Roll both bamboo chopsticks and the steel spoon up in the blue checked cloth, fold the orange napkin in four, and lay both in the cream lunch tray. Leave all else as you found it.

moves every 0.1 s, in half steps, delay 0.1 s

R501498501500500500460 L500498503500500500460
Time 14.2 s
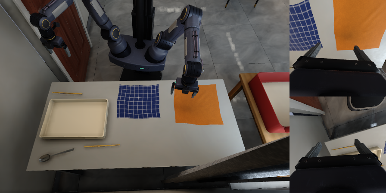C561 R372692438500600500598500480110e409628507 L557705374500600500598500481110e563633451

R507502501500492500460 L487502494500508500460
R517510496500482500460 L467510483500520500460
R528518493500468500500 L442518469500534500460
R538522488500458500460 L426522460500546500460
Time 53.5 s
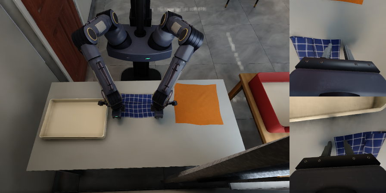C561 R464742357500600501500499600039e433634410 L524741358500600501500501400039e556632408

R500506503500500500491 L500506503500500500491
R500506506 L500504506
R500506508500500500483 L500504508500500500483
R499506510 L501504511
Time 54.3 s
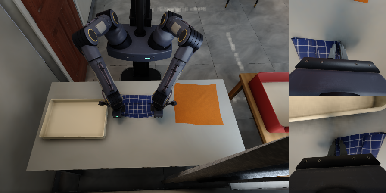C561 R464743359500600502501498600012e433634409 L523743360500600502500502400012e556633408

R501506511 L501504511
R499506510
R499502507 L500502508
R498488509 L500486508
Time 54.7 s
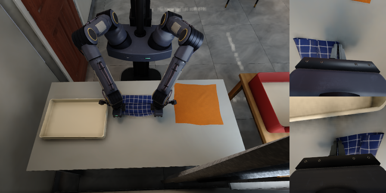C561 R464743360500600502501498600003e433633410 L523743361500600502500502400004e556632408

R499474510 L500472508
R502474507500500500495 L499472504500500500495
R500486503
hold
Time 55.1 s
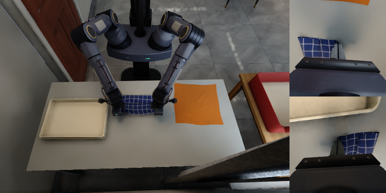C561 R464740361500600502501498600002e432631411 L524740362500600502500502400002e557629410

hold
hold
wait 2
R500480518497500500500 L502480518497500500500
R498462538494500500500 L502462537494500500500
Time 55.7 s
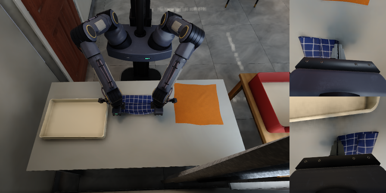C561 R464740361500600502501498600002e432631411 L523740362500600502500502400002e557629410

R496446558492500500500 L503446556492500500500
R497446570492500500500 L502446566490500499500
R496450577489500501500 L501452576490500499500
R496464582489500501500 L501464582490500499500
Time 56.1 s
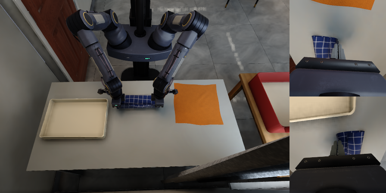C561 R464731371500600497501503600002e430618419 L524730372500600496500496400002e559616418

R497486587489500501500 L502486585490500499500
R496508585489500501500 L503508583490500499500
R496528577490500502500 L503530575490500499500
R496540567492500500500 L501542565490500499500
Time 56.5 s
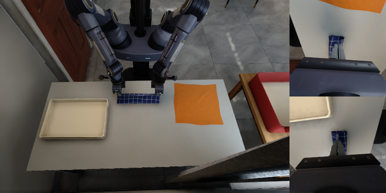C561 R464727388500599488501512599002e432605430 L524727389500599488500488401002e557605428

R499546552494500500500e562500494 L501544552493500499500
R498544544496500502500e572508489 L501544541
R497542533e582512490 L502542531499500499500
R497538527499500501514e587516493 L503538524499500499514
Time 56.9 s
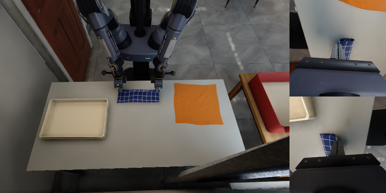C561 R464735400500599483500517599002e445604430 L524735400499599483500483401002e543604428

R498524517 L502522515
hold
hold
hold
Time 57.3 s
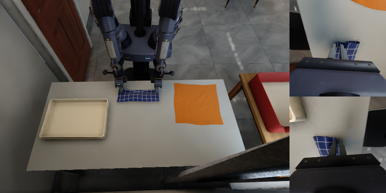C561 R464741404500599483501517599015e457606429 L524740403500599483500483401016e530606428

hold
hold
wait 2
R502486515504500498500 L498488517503500500500e543492501
R503474524508500500540 L497474524508500500540e588486501
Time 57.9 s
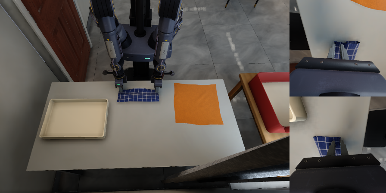C561 R464741403500599483500517599016e457606429 L524740403500599483500483401016e530606428

R497464497513500501540e385496499 L500462497511500499540e630496496
R494462462516500501540 L504460460517500499540e630514490
R491462435517500499540 L505462435518500500540e607526486
R492468434514500499536 L504468433514500502532e566528484
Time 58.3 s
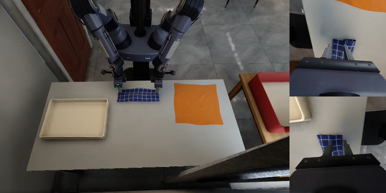C561 R463733400500600492501508600041e437605429 L525733400501600493500493400045e551605427

R493476445511500499500 L504478447510502501500
R495484461508500500500 L504484463507500501500
R496492480 L502492480
R500496494 L501496493500500500500
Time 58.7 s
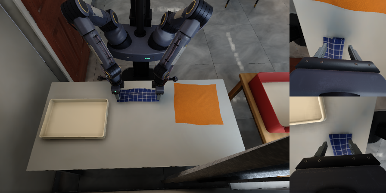C561 R462729390500600500500500600070e427610426 L525729389500600500500500400070e561609424

hold
hold
hold
L499498501
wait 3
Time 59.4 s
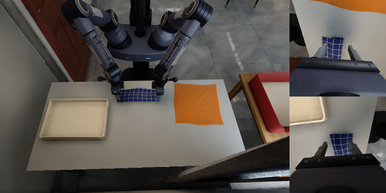C561 R462729389500600500500500600070e426610426 L525729389500600500500500400070e562610424

R497518497 L501518501
R497536492 L503538500
R495548490 L504550498
R498550493 L501550499
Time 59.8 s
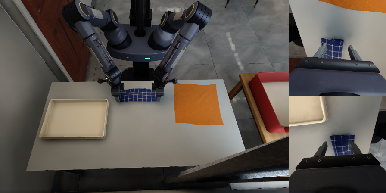C561 R461734388500600500500500600070e427613424 L525734389500600500500500400070e561612422

R497546497 L501544501
R500538500500500500460 L500536503500500500460
R500522503500500500460 L501522501500500500460
R500512503499500501460 L500512500500500500460
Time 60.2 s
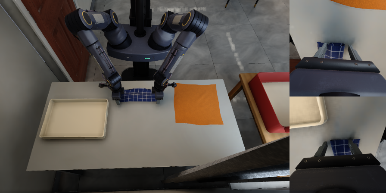C561 R461743387500600501501499600068e429619419 L526742389500600500500500400070e558617417

R499502504499500501460 L499504504
R500502506500500500490 L499500507500500500460
R499504504499500499490 L500500506500500500460
R499502504499500499490 L500500503499500499490
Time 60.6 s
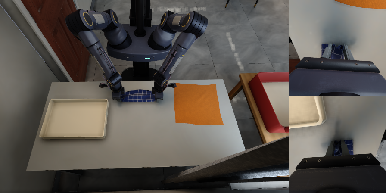C561 R461743388500600500501500600021e430619418 L526743389500600500500500400031e558618416

R500502503500500500490 L500500503499500499490
R500504503500500500490 L500500503500500500494
R500502503500500500490 L501500501500500500494
R499502501500500500491 L500500500500500500491
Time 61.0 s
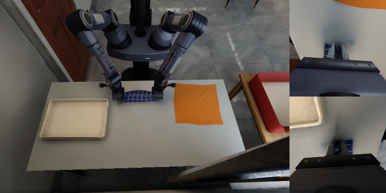C561 R461743388501600500500500600012e430619418 L526743389500600500500500400011e557618416

R499504501500500500494 L500500500500500500495
R499502504500500500490
R499502504499500501490
R499504504499500501490
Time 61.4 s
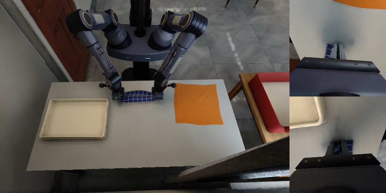C561 R461743388501600500501500600019e429619418 L526743389500600500500500400004e558618416

R500502503500500500494
hold
R499504501
hold
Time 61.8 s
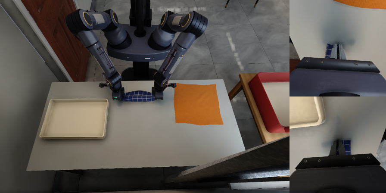C561 R461743388500600500501500600005e430619418 L526743389500600500500500400004e558618416

R499502501500500500490
hold
hold
R499482499 L501478499
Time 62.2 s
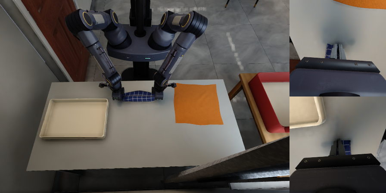C561 R461743388501600500501500600004e429619418 L526743389500600500500500400004e558618416

R497458494 L501456493
R497438492 L501436490
R498438493504500501500 L502438491503500500500
R499462501517500502500 L501462501517500499500
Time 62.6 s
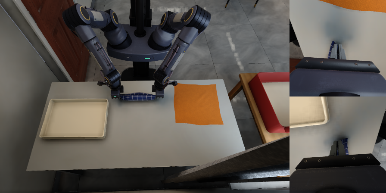C561 R460734386500600500501500600004e427615422 L526734387500600500500500400004e560614420

R498494514534500501500 L501494514534500501500
R498518523545500500500 L500518524545500500500
R499526528551500500500 L500526530550500502500
R500528533551500500500 L500528533551500500500
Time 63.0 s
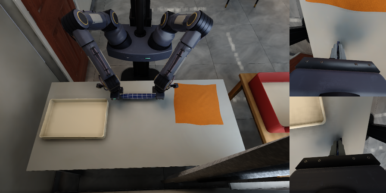C561 R460734389500597525500475597004e425620419 L526733390501597525500525403004e564619417

R500526533551500500500 L500526533551500500500
R499524531550500499500 L500524530551500500500
R500520530547500499500 L501522528548500500500
R500516524537500501500 L500516524537500501500
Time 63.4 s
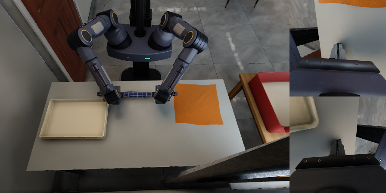C561 R460739395501582558500442582004e426636410 L526739396500581558500558419004e562635408

R500510518527500503516 L500510518527500500516
R498504511516500501500 L501504511
hold
L500498503500500500500
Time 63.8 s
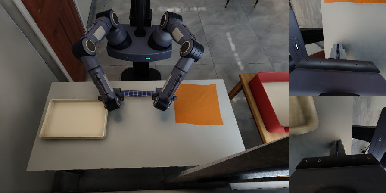C561 R460741398501571571500429571004e429647406 L526740399500571571500571429012e560645404

R501500501
hold
hold
hold
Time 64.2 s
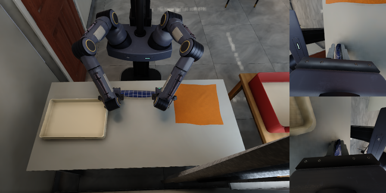C561 R460740399501570572500428570018e429647406 L526740399500570571500571430019e560645404

R489500485 L514502491
R476494476494500500500 L526494480496500499500
R467486471489500501500 L533484476490500499500
R473476479483500501500 L527474479482500500500
R481466485470500500500 L519466485467500500500
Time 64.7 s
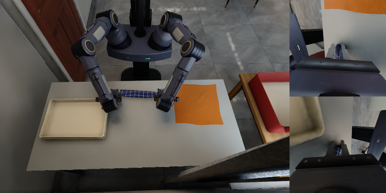C561 R457740395501571571501429571020e427646406 L529739396500571570500570429020e562644405

R485462492460500499524 L510462492457500499524
R490462508455500500500 L492462512453502498500
R491468525455500500500 L473466530452502500500
R496472550455500500500 L454472548453502501500
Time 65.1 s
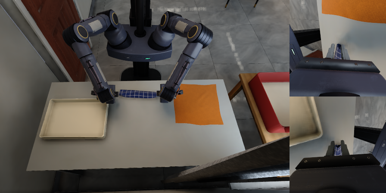C561 R453732393500587550501450587020e422629414 L532732394501588548499548412020e566627413

R497476570453502501500 L445478561456502501500
R497480581453502501500 L440482567457502499500
R497482578457502499500 L442484564462502501500
R499486564466502499500 L453486552469502502500
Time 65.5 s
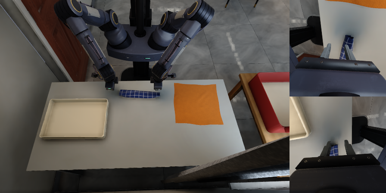C561 R452727405500598518502482598044e419609431 L522727406501599517498517402044e562609425

R500490545477502498500 L469490537477500501500
R500494524 L483494519
R501496511497500500500
R501500501
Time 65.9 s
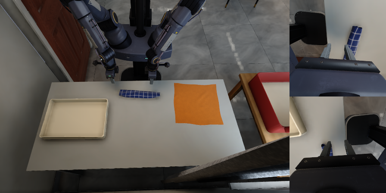C561 R452725415501600500503500600044e421599441 L514725414500600500497500400044e553600432

R501500501
hold
B500505500
B499513500
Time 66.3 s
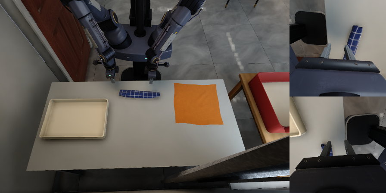C561 R452725415500600500503500600044e422599441 L514725414500600500497500400044e553601432

B499523499
B498532499
B498541499
B498549499
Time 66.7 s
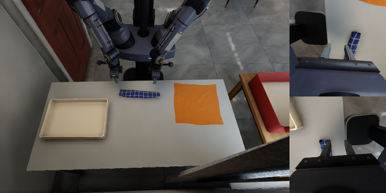C561 R460725415500600500503500600044e430599442 L522725414500600500497500400044e561601432

B497557498
B497562498
B496567498
B497570499
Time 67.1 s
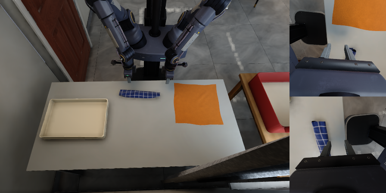C561 R482725416500600500504500600044e452599442 L544725414500600500497500400044e583601433

B496573498
B497573498
B496571498
B496569499
